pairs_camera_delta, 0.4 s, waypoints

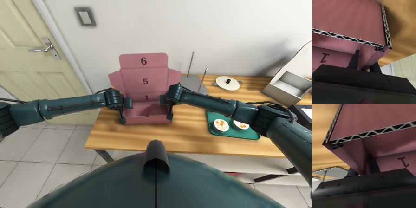R 70 -4 672, -2 17 99, -100 8 -4, 28. L -172 15 658, -4 16 99, -100 5 -5, 28. Base. Head 0 49. Camera 534, 0 -66 -75

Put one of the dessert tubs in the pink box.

R: position x=+12 y=-36 z=-65 rotation rx=-9.0 ry=+0.7 rz=+0.1 grip=+40 | L: position x=-2 y=-44 z=-60 rotation rx=-8.1 ry=+1.1 rz=-1.0 | base forward=+0 left=+0 turn_left=+0.0
